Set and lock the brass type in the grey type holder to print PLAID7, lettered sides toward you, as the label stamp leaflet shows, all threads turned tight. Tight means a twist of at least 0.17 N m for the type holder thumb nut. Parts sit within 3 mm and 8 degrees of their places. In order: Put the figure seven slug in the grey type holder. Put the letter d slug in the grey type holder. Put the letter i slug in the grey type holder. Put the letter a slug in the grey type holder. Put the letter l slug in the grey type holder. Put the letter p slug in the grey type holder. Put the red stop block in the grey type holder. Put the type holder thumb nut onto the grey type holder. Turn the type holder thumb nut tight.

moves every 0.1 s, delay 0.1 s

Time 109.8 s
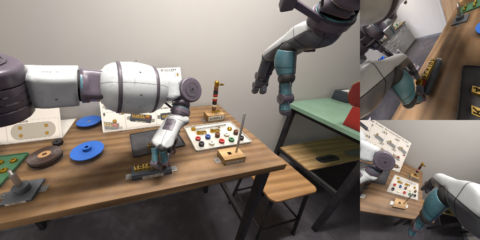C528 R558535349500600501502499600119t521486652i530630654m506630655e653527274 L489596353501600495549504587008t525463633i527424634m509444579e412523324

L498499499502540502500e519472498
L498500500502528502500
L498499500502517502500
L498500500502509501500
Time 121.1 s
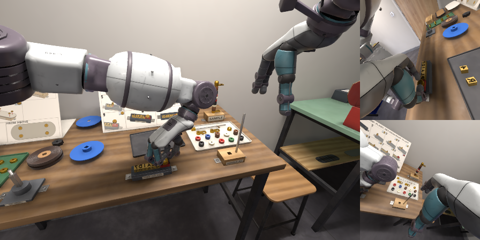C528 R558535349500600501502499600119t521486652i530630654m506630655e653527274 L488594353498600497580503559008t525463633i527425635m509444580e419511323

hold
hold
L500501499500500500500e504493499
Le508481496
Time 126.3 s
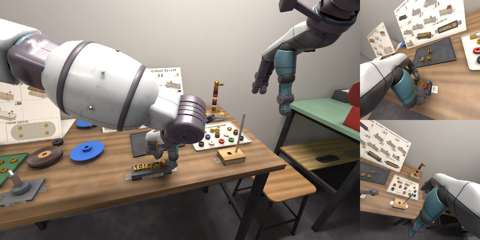C528 R558535349500600501502499600119t521486652i530630654m506630655e653527274 L487595354498600504580504440013t524465633i526418635m509446593e407496314

L503499498499457502500e533506512
L502501499498474502500
L502500499498484501500
L501500499499486501500e512495501
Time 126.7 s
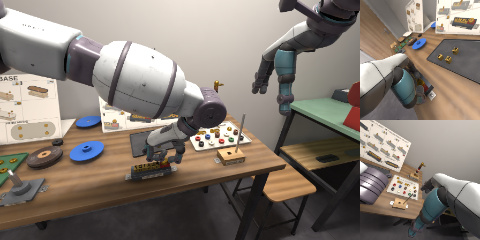C528 R558535349500600501502499600119t521486652i530630654m506630655e653527274 L488595353496600501600504496013t524465633i526418635m509446593e420498319

L502501499499487501500e528466491
L501500500499491500500e530461488
L501498501500496500500
hold
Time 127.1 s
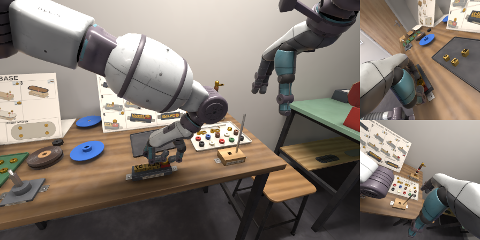C528 R558535349500600501502499600119t521486652i530630654m506630655e653527274 L488595353495600499599505514013t524465633i526418635m509446593e429489317

hold
hold
hold
hold
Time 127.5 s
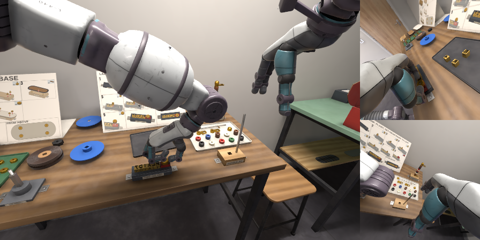C528 R558535349500600501502499600119t521486652i530630654m506630655e653527274 L488595353496600499599504514013t524465633i526418635m509446593e430488316

hold
L500500500
hold
hold
hold
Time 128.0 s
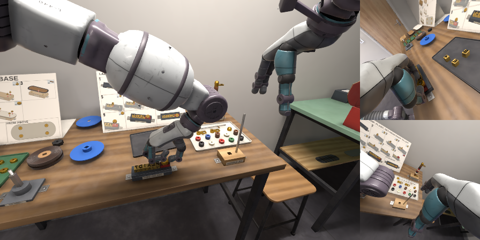C528 R558535349500600501502499600119t521486652i530630654m506630655e653527274 L488595353496600499599505514013t524465633i526418635m509446593e430488317

Lt500498500i500503500
L500500500500501500500t500495500i500505500
L500500500500503500500i500505500
L499500500500505500500i501505500
L499500500500509500500t500503500i501505500
L499500500500513500500t500502499i500501499
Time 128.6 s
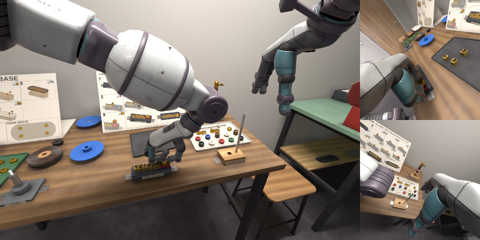C528 R558535349500600501502499600119t521486652i530630654m506630655e653527274 L488595353496600499599505510007t524462633i526424635m509446593e430488316

L498501500500523500500t500498498i500502498m500500498
L499501500500533499500t500497499i500502498m500500496e476504497
L498501501501544499500i500503499e456518498
L498501501501552499500m500500496e440527496
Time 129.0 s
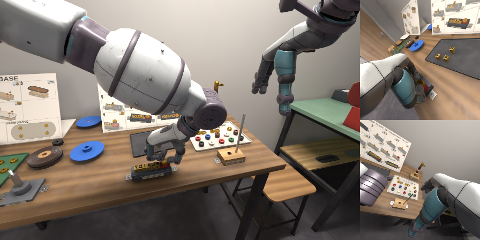C528 R558535349500600501502499600119t521486652i530630654m506630655e653527274 L487595353495600500598505479007t525463632i527425635m509446591e424487315

L498501502501556499500e436524489
L498501502501557499500t500497499m500500498
L499501502501557499500m500500498e436511473
L500501502500557499500t501495499i501505499m500500497e434509467
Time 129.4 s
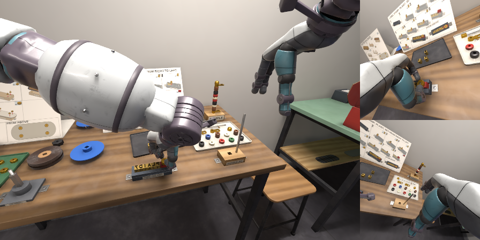C528 R558535349500600501502499600119t521486652i530630654m506630655e653527274 L487595354497600504556505418007t524463633i527425635m509446587e401496311

L500501502500556499500t501494498i501506498
L500501502500553498500m500500497e445515466
L500501501500547498500i501507497m500499498
L501501500500540498500t500493497m500499498e472506478
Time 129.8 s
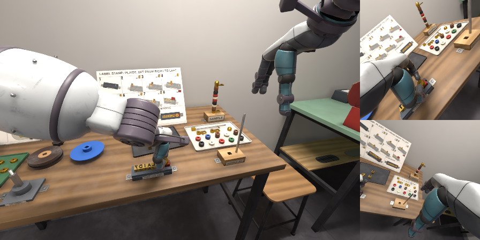C528 R558535349500600501502499600119t521486652i530630654m506630655e654527274 L487594355500600505482505402007t524463633i527425635m509446584e378500298

L501502500499536499500i501508496m500499498
L501502500499532499500t501492497i502509496m500500498
L500501500499528499500
L500501500500525499500m500500498e494508498
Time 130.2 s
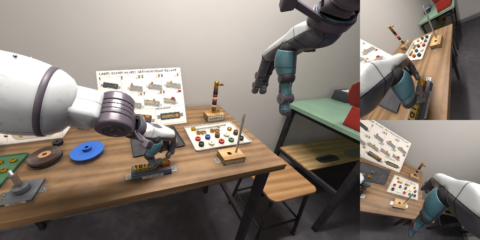C528 R558535349500600501502499600119t521486652i530630654m506630655e653527274 L487594356502600504434505425007t523462633i527425635m509444581e370500292

L501501500500524499500e489526502
L501501500499524499500e486541505
L501502500499526499500e488551508
L501502499499529499500
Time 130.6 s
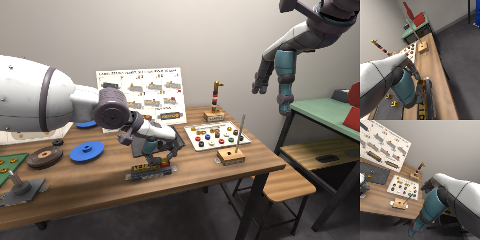C528 R558535349500600501502499600119t521486652i530630654m506630655e653527274 L488594356504600504415505448007t524462633i527425635m509444579e366508292

L502501499499531499500
L502501499499532499500
L502502499499537500500
L502502498499542500500e526524527
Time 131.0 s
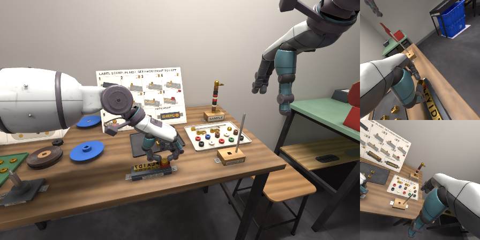C528 R558535349500600501502499600119t521486652i530630654m506630655e653527274 L488594356505600502400506492007t524462633i527425635m509444579e366525297

L502502498499548500500
L502502498499553501500e544513535
L502502497499556501500
L502502497500557501500e554504534
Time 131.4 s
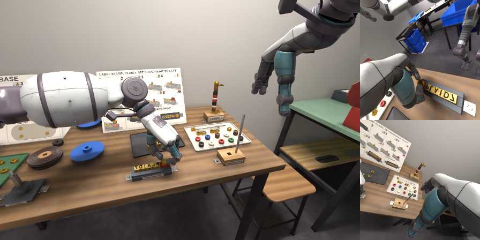C528 R558535349500600501502499600119t521486652i530630654m506630655e653527274 L489595356506600498417506555007t523462633i527425635m509444579e379534309

L501502497500557501500e555495530
L501501497500557502500e555488526
L500501497501558503500e551486521
L500501497501558503500e547468514
